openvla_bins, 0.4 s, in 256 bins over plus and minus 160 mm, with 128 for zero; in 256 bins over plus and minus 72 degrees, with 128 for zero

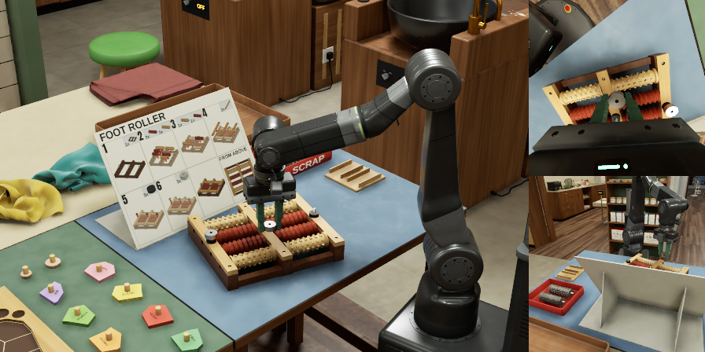R 12 111 1963, 0 88 48, -97 12 -22, 29. Base. Camera 1168, -1 -88 -48

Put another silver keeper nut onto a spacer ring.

120 111 187 128 65 93 40 128 128 128
